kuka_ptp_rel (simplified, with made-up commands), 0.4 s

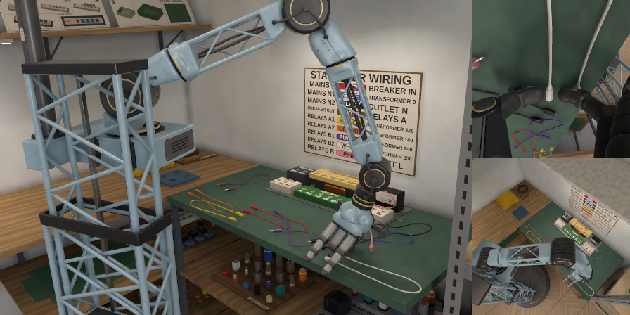R joints 67 63 -4 99 16 37 116, 287 -517 848, -1 33 -95, -95 30 11, 19, tips 0 -23 158, 30 120 161, 0 20 160, -30 121 160. Torso joints 707. Camera -857 -792 1505, 85 45 -29, 45 -89 -5

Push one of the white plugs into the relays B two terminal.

GRIP(7.6)
SET_thumb({thumb_x 0.0, thumb_y 2.5, thumb_z -0.4})
SET_middle({middle_x 0.0, middle_y -6.3, middle_z 0.0})
